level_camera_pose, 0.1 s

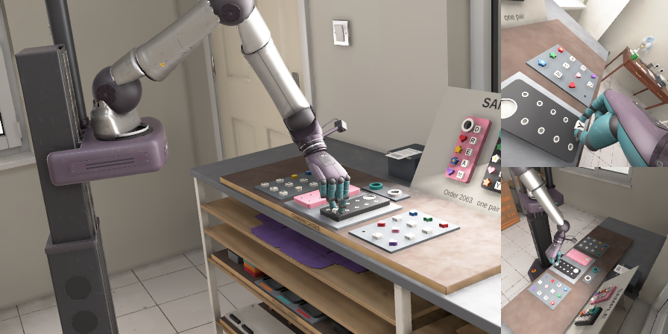R 150 579 1524, 0 100 0, 49 0 -87, 7, tips 16 28 125, 16 57 126, 6 45 63, -10 43 55, -22 42 51. Base. Camera 639, -3 29 96, 99 10 0
R537645631500600500549500413007t500500500i500500500m500500500r500500500l500500500 B500500500

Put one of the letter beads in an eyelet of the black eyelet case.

R537645631500600500549500413000t500510498i502490497r500499500l501500500
